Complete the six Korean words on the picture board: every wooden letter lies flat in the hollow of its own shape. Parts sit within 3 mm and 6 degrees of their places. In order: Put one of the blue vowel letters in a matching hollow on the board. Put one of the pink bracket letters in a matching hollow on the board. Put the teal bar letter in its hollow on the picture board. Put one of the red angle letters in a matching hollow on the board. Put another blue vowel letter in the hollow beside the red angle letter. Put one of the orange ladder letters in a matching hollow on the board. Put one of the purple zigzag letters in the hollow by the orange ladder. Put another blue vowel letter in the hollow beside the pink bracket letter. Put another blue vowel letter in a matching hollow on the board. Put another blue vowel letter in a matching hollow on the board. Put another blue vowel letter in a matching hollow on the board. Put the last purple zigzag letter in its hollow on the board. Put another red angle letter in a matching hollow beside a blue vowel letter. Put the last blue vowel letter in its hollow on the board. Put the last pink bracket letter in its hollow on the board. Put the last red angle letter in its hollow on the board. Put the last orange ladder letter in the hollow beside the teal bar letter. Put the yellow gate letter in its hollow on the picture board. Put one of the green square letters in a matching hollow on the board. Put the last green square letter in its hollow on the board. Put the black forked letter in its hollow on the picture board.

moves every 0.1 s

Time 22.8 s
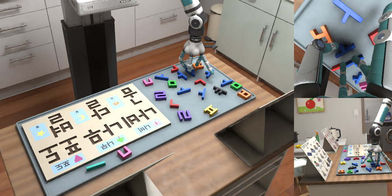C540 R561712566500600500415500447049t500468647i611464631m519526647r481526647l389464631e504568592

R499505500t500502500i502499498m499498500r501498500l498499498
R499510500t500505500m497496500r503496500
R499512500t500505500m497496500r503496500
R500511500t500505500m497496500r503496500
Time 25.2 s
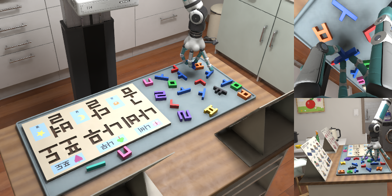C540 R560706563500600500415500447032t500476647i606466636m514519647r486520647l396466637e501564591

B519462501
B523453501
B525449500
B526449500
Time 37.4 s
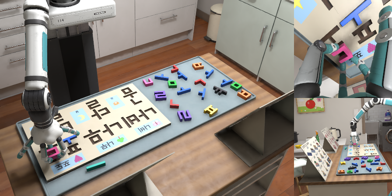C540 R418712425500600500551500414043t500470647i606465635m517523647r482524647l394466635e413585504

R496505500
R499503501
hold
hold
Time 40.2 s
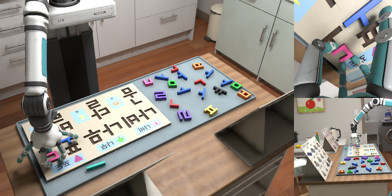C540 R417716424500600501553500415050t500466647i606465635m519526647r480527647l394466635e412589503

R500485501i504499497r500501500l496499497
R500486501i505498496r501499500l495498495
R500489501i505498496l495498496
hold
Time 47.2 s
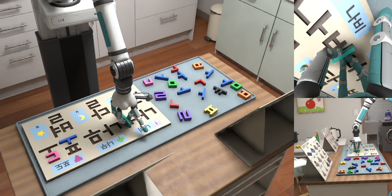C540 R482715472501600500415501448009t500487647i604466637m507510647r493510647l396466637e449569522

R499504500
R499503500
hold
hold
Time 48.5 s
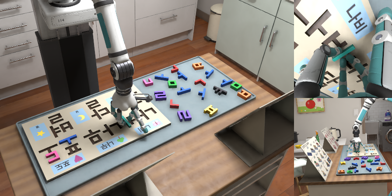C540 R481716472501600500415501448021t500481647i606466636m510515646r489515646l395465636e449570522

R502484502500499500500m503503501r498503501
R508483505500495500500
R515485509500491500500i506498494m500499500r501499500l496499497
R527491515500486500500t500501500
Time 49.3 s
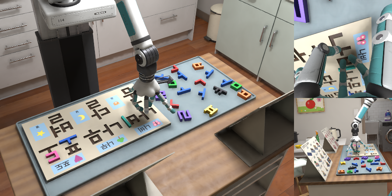C540 R503708482501600500440500420027t500479646i609465633m513518646r487517646l388464630e460568532

R556503531500472500500i504498496
R550505528500475500500
R542505523500479500500i504499496
R530505517500485499500
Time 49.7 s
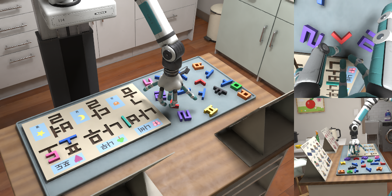C540 R529711496499600500480500402027t500479646i610464632m513517646r487517646l388464629e472576539

R519505511500491499500
R509504506500495499500i503499498
R503501502
Ri502499498
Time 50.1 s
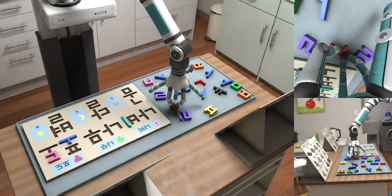C540 R535713499500600500489500401027t500479646i611464631m513517646r487517646l388464629e474579541

hold
hold
R498505500t500503500m498498500r502497500
R498511500t500505500m497496500r503496500
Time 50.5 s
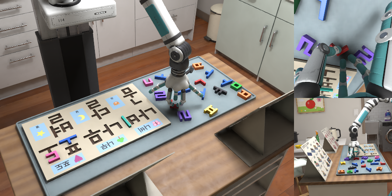C540 R535713499500600500489500401026t500480646i613463629m513517646r488517646l388464629e475579541

R499513500r503496500
R499511500500500500500t500505500m497496500r503496500
R498507501t500505500m497496500r503496500
Rt500505500m497496500r503496500
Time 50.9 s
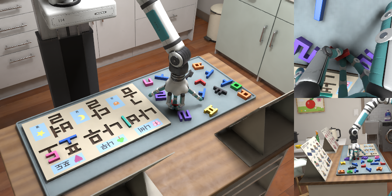C540 R535719498500600500489500401012t500487647i613463629m509512647r492511647l388464629e476583540

R499499500t500505500m497496500r503496500
Rt500501499m499499499r501499499
Rt500502498i499501501m499498498r501498498l502501502
Ri498501502l504501504
R499496501i497501502l504501504
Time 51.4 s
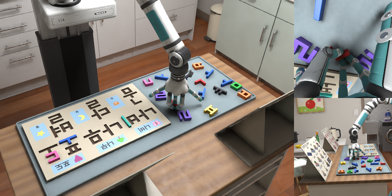C540 R535719498500600500489500401010t500487647i612464630m508511646r493511647l389464631e476584540

R499491501i497501503l504501504
R498486501500499500500i496501503l501500501
R495483501500498500500
R486481501500494500500
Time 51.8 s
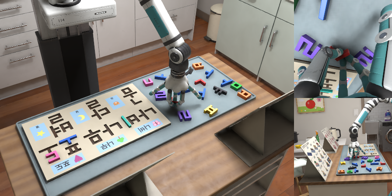C540 R534714499500600500490500400010t500487647i607465634m508511646r493511647l391465633e475579541

R475482502500488500500i499500501r500498499
R460486504500481500500
R448491505501475500500
R441498506501473500500
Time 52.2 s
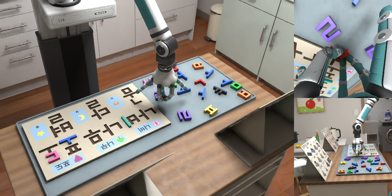C540 R518708500500600500518500402010t500487647i606465635m508511646r492510646l391464633e467567541

R441503506500473500500
R450507506500477501500
R462508504500483501500
R477508503500490501500m500499500
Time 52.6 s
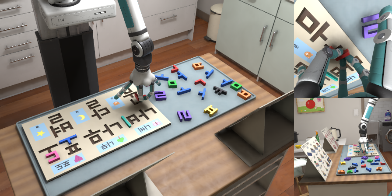C540 R497711503500600500550500413010t500487647i606465635m508511646r492510646l391464633e459560538

R489507501500495500500
R496506501
R498504501
hold
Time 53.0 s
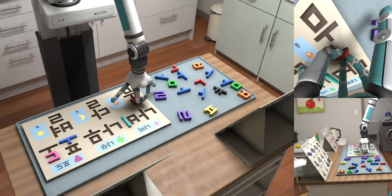C540 R494714503500600500554500416010t500487647i606465635m508511647r492510646l391464633e459562537

hold
hold
R499499500500498500500
R498499499500496500500
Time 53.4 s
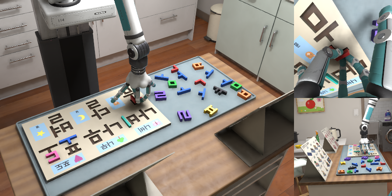C540 R494714503500600500555500416010t500487647i606465635m508511647r492510646l391464633e459562537

R498500500500497500500m500498499
R499501500
R499503500
R499504500
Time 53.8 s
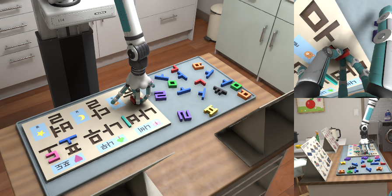C540 R494716503500600500557501418010t500487647i606465635m508511646r492510646l391464633e460563537

R499504501
R499502501
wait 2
R499500500t500501499m500499500r500499500
R499501500t500499500m500499500r500499500
Rm500501500r500501500
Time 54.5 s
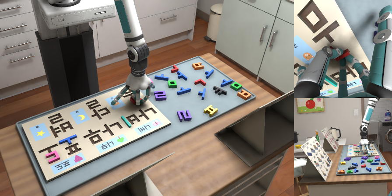C540 R494717503500600500557500418010t500487646i606465635m508510646r492510646l391464633e460564536

Rt500499500m501502500r499502500
Rt500499500
R498500500t500498500m502502500r498502500
R498497500t500493501m504505501r496505501
R499493501t500490501i503499497m506508501r494508501l498499498
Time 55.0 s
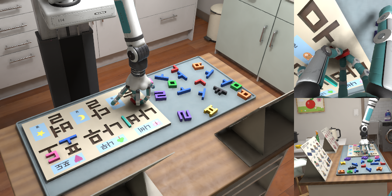C540 R494717503500600500557500418014t500485646i606465635m509512646r491512646l391464633e460563536

R500486501500499500500t500494500i505499496m503505500r496505500l497499497
R501482503500498500500t500498500i505498495m501502500r498502500l497499497
R506483508500494500500i504499497l497499497
R513485513500488500500t500501500l496499496
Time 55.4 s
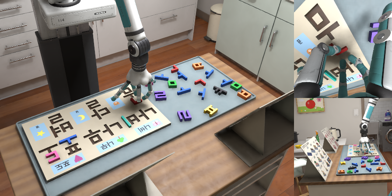C540 R496710505500600500560500420028t500478647i610464632m513518647r487517646l390464632e459559539

R524490522500480500500i504499496r501500500
R534495531500472500500i503499497
R541498539500466500500i503499497
R546499543500462499500
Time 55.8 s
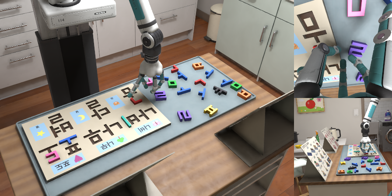C540 R510708517499600500587501450027t500479647i611464631m513518647r488517646l390464632e466559548

R549499545501460499500
R549500545501460500500
R548501545500461500500l497499497
R547503544500463499500
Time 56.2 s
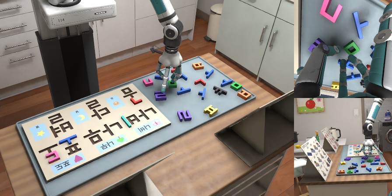C540 R533708536499600500600501509027t500479647i611464630m513518647r488517646l390464632e476564560

R543505539500467499500l496499496
R537506533500472499500
R526506525501480499500
R516506516501487500500l497499497
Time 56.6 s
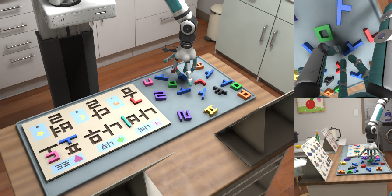C540 R550711551499600500587501550027t500479647i611464630m513518647r488517646l389464631e484572568

R508504508500493500500
R503501503
R499500501
R499499501500500499500
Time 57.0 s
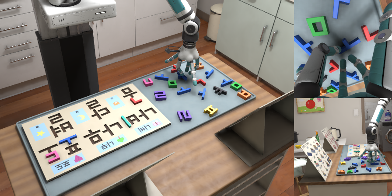C540 R552713553499600500584501555027t500479647i612464630m513518647r488517646l389464631e485574569

hold
R499499500
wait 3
R498499500
hold
hold
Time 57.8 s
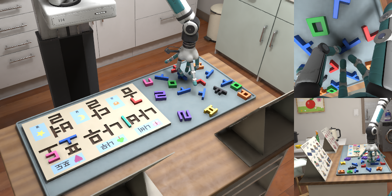C540 R552713553500600500583500555027t500479647i612464630m513518647r488517646l389464630e485574569

hold
R499504500t500504500i501500499m498497500r502497500l499499499
R499510500t500505500m497496500r502496500
R499513500t500505500m497496500r503496500
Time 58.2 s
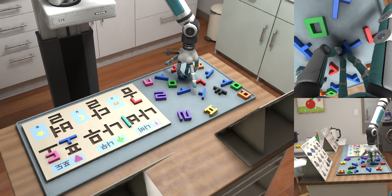C540 R552716553500600500583500555020t500483647i611464631m511515647r489515647l388463630e486576569

R500511500t500505500i502499498m497496500r503496500l499500499
R499506501t500505500m497496500r503496500
R499501501t500505500m497495500r503496500
Rt500505500m497495500r503495500
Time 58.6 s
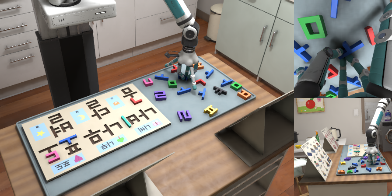C540 R552719553500600500583500555011t500488647i612464630m508511647r492511647l389464631e487579569

Rt500502499m499499499r501499499
Rt500503498i499500500m499498498r501498498l500500499
R498499500i499501501l501500501
R499496500i499501501
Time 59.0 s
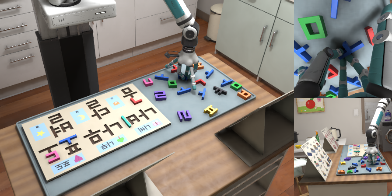C540 R552719553500600500583500555010t500488647i609465633m508511647r492511647l391464633e487579569

R499492500i500500499
R498486500i500500499l500501500
R496481499500498500500
R490480496500493500500
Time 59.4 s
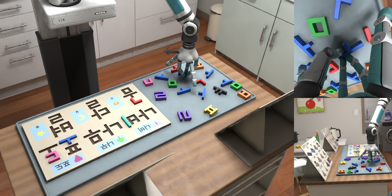C540 R551712552500600500582500557010t500488647i605466636m508511647r492511647l391465633e485575569

R482481492500487500500l502500501
R471485485500479500500l503500502
R462489480500472500500
R455494476500467500500
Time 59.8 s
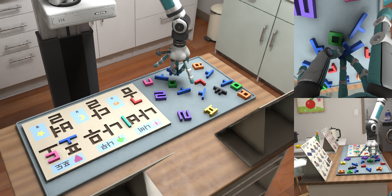C540 R538707545500600500557500582010t500488647i604466637m508511647r492511647l394465635e479565566

R450498475500464501500
R448499474500463501500
R448499473500463500500
R448500473500463500500
